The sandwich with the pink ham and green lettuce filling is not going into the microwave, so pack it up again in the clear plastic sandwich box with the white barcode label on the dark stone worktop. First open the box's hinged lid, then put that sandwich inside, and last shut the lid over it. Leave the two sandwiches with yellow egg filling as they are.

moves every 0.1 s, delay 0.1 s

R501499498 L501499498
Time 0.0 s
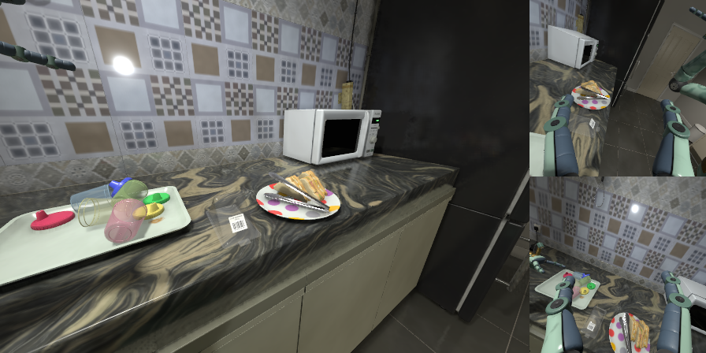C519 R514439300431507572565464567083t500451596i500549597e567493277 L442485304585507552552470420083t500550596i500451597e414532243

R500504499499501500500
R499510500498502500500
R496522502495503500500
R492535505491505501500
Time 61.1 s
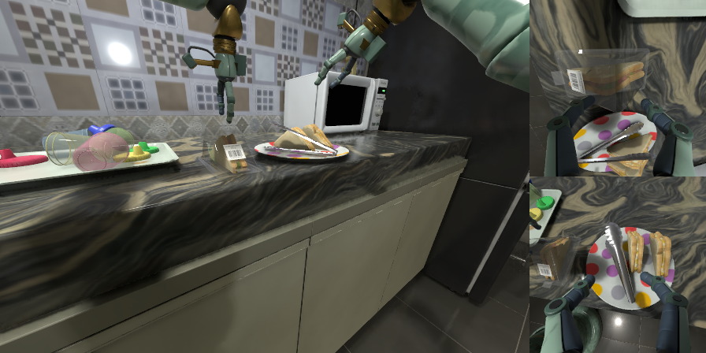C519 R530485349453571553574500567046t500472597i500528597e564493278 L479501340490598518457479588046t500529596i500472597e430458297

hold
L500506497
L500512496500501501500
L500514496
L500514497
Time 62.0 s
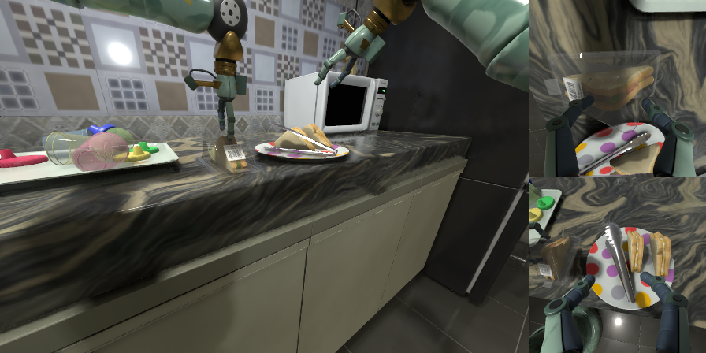C519 R530485349453570553574500567046t500472597i500528597e564493278 L479509338489598518458479588049t500531596i500470597e430462298

L499512500t500495502i500503500
L499512500t500490501i500507500
Lt500486500i500512501
Lt500481499i500516501
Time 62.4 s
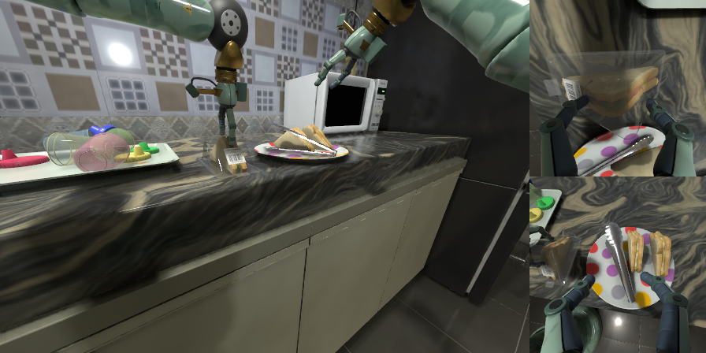C519 R530485349453570553574500567046t500472597i500528597e564493278 L479511339489598519458479588057t500534597i500466595e430463298

Lt500477497
hold
L499507499t500497500i500513501
L499502498t500499500i500505501
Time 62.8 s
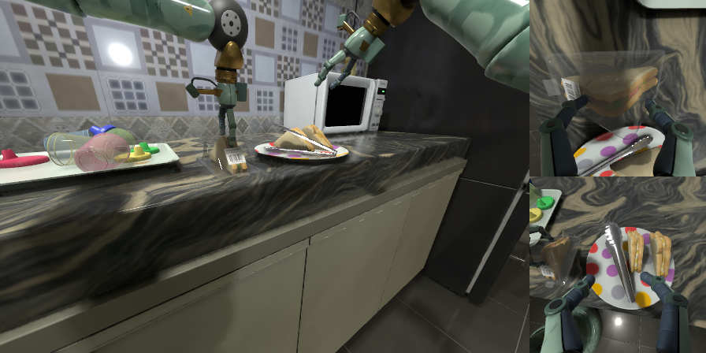C519 R530485350453570553574500567046t500472597i500528597e564493279 L479511339489598519458478588056t500532597i500465596e430463298

L499494498t500502500i500499500
L499482499t500503501i500496500
L501470497t500505500i500494499
L504464491503500502500t500513500i500485500e504481496
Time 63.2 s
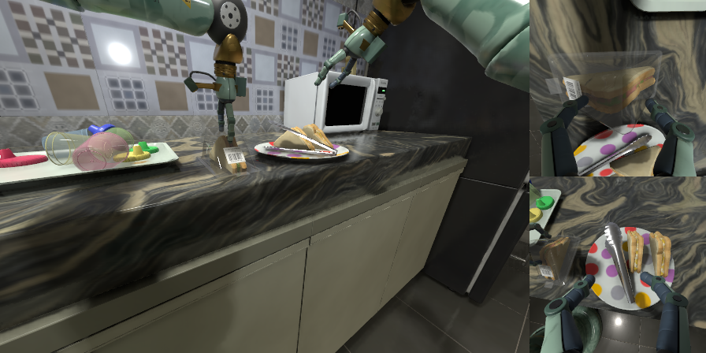C519 R530485349453571553574500567046t500472597i500528597e564493278 L479508339489598518458479588058t500534597i500465596e430461297

L508463485506500503500t500513499
L511464481508500504500
L512467479508500505500i500498500
L510475483507500505500
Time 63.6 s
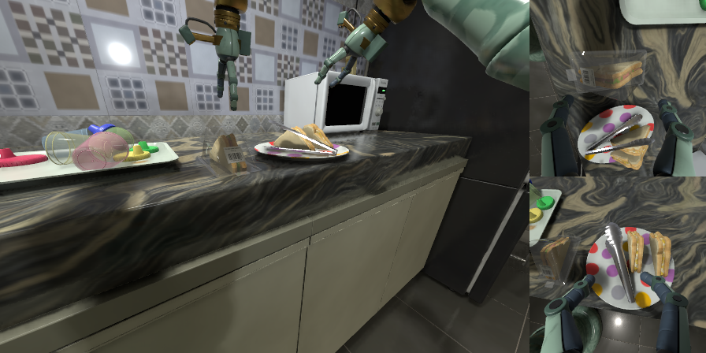C519 R530485349453571553574500567046t500472597i500528597e564493278 L482492334485596525459471586083t500548596i500450596e431453295

L507484488505500503500
L504492494
hold
L500499499
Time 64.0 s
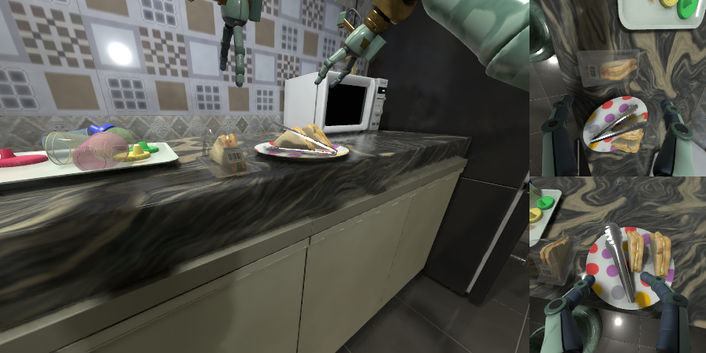C519 R530485349453570553574500567046t500472597i500528597e564493278 L485484329481593532461462584083t500549596i500450596e433448294

hold
hold
hold
hold
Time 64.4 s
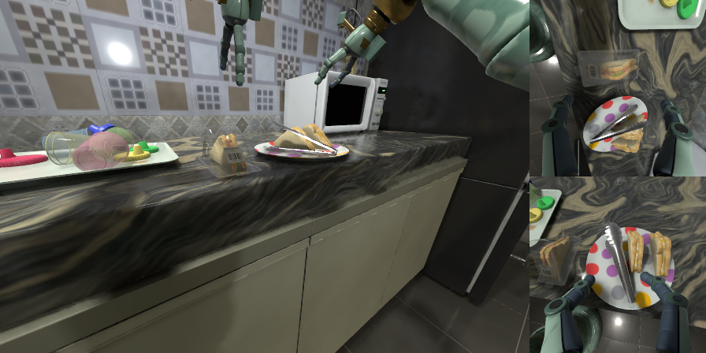C519 R530485349453571553574500567046t500472597i500528597e564493278 L485484329481593532461463584083t500549596i500450596e433448294

hold
hold
hold
